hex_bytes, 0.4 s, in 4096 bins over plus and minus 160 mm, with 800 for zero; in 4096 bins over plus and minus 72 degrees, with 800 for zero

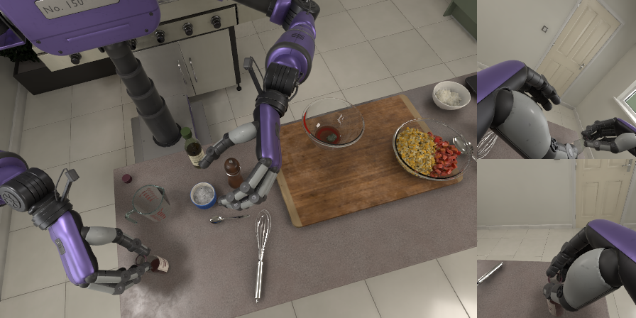R -349 819 127, 64 77 4, 8 -1 -100, 16, tips 27 62 217, 37 101 219, 7 106 219, -22 100 213, -49 103 191. L -120 692 306, -83 32 -46, -48 4 88, 100, tips 26 -18 218, 37 -145 220, 7 -145 219, -22 -146 213, -48 -149 191. Camera 990, -8 88 47, 100 9 0

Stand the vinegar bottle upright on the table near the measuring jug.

800800800800800800FE78008008008008008008008008008008008008008008007F67FC810800800800671800800800800800800800800800800800800800800800
